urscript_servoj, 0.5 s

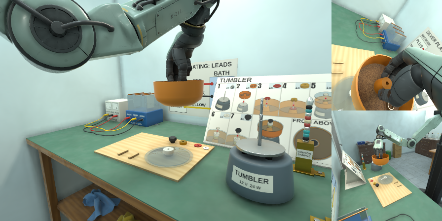R joints 3 41 79 37 -104 -59, 714 97 246, 1 1 -100, 34 94 1, 25, tips 20 32 148, 30 76 149, 8 77 149, -13 51 67. Torso joints 756. Camera 334 -336 272, 59 79 -18, 79 -61 -4
servoj([0.0449, 0.7121, 1.3791, 0.6429, -1.8069, -1.0210])
rq_move(199)
set_thumb([0.020, 0.032, 0.148])
set_index([0.030, 0.076, 0.149])
set_middle([0.008, 0.077, 0.149])
set_ring([-0.013, 0.051, 0.067])
set_torso([0.756])

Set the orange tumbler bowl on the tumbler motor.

servoj([0.2587, 0.8244, 1.3398, 0.6561, -1.8781, -0.9914])
rq_move(232)
set_thumb([0.022, 0.062, 0.138])
set_index([0.028, 0.062, 0.145])
set_middle([0.008, 0.064, 0.144])
set_ring([-0.013, 0.052, 0.067])
